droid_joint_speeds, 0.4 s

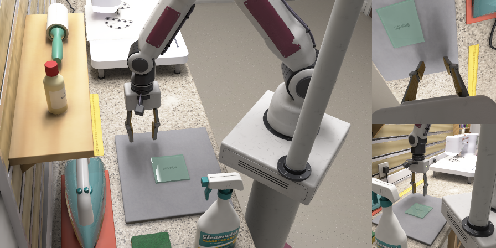R joints -32 35 118 1 28 76, 392 234 798, -1 0 -100, 71 71 -1, 58. Camera -210 1021 1719, 37 -65 -66, -84 -55 6

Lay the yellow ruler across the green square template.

[0.21, 0.34, -0.77, 0.00, 0.43, -0.21, 0.59]
